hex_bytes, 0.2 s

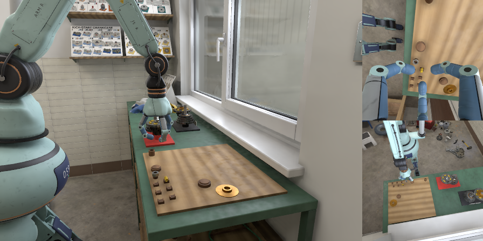R -81 266 756, 0 100 1, 99 0 -11, 36, tips 0 -26 133, 23 13 132, -23 13 132. Base. Camera 403, 0 26 97, 100 2 0

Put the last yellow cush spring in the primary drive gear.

6068989957EC7F76E3BEC800800800800800800800800800800800800
